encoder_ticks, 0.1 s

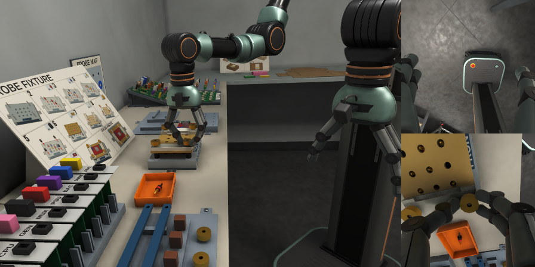R joints 27 -3 69 -3 -95 -126, 559 -210 80, 0 0 -100, -61 79 0, 20, tips 0 -19 146, 12 18 147, -12 18 146. L joints 13 -10 94 -10 -106 89, 484 183 114, 0 0 -100, 0 -100 0, 126, tips 0 75 145, 12 -74 147, -12 -74 147. Torso joints 880. Base. Camera 941 364 348, -56 -75 -35, -79 61 -5
2350,2009,2830,2014,964,611,20,0,-19,146,12,18,147,-12,18,146,2196,1940,3112,1938,837,3065,126,0,75,145,12,-74,147,-12,-74,147,880,0,0,2048

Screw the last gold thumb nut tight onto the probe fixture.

2349,2010,2832,2014,963,785,2,0,2,136,12,3,141,-12,3,141,2196,1940,3112,1938,837,3065,126,0,75,145,12,-74,147,-12,-74,147,880,0,0,2048
